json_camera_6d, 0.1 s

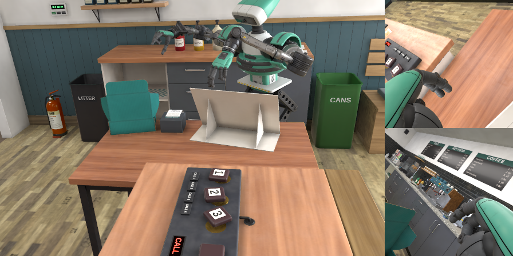R -195 -454 1977, -43 89 -15, -52 -38 -77, 55, tips 15 -1 124, 15 94 125, 6 43 74, -10 40 66, -21 39 60. L 112 -213 1588, -2 85 53, 58 -42 70, 80, tips 15 1 125, 24 -94 125, 7 -95 125, -10 -40 66, -22 -39 59. Base. Camera 814, -5 -90 -43
{"right": {"position": [-0.195, -0.454, 1.977], "rotation": [0.739, 0.250, -0.625, -0.520, -0.379, -0.766], "gripper": 0.055, "thumb": [0.015, -0.001, 0.124], "index": [0.015, 0.094, 0.125], "middle": [0.006, 0.043, 0.074], "ring": [-0.010, 0.040, 0.066], "little": [-0.021, 0.039, 0.060]}, "left": {"position": [0.112, -0.213, 1.588], "rotation": [-0.818, -0.320, 0.478, 0.575, -0.422, 0.701], "gripper": 0.080, "thumb": [0.015, 0.001, 0.125], "index": [0.024, -0.094, 0.125], "middle": [0.007, -0.095, 0.125], "ring": [-0.010, -0.040, 0.066], "little": [-0.022, -0.039, 0.059]}, "base": [0.000, 0.000, 0.000]}

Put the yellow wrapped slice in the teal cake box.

{"right": {"position": [-0.195, -0.454, 1.977], "rotation": [0.739, 0.250, -0.625, -0.520, -0.379, -0.766], "gripper": 0.054, "thumb": [0.015, -0.001, 0.124], "index": [0.015, 0.094, 0.125], "middle": [0.006, 0.043, 0.074], "ring": [-0.011, 0.040, 0.066], "little": [-0.021, 0.040, 0.059]}, "left": {"position": [0.117, -0.203, 1.580], "rotation": [-0.836, -0.314, 0.450, 0.547, -0.420, 0.724], "gripper": 0.081, "thumb": [0.015, 0.001, 0.125], "index": [0.024, -0.094, 0.125], "middle": [0.007, -0.095, 0.125], "ring": [-0.010, -0.040, 0.065], "little": [-0.021, -0.039, 0.059]}, "base": [0.000, 0.000, 0.000]}
